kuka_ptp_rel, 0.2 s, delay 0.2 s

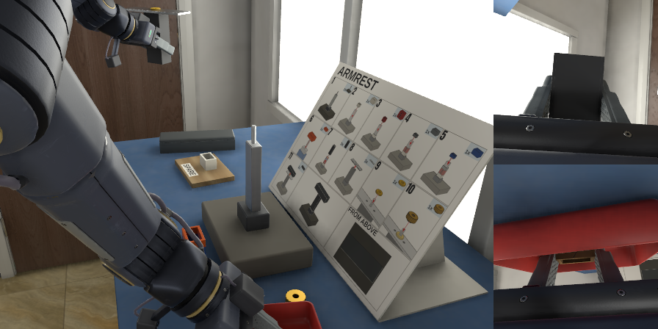R joints 28 54 23 117 -146 53 130, 534 -266 23, 67 -23 -70, 32 95 0, 40. L joints 14 18 -20 107 33 -19 -38, 516 550 244, 66 56 -50, -65 76 0, 49. Torso joints 572. Base. Camera 369 -645 467, 27 87 -42, 95 -30 0

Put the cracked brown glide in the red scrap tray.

R: GRIP(58.2)
L: GRIP(38.7)
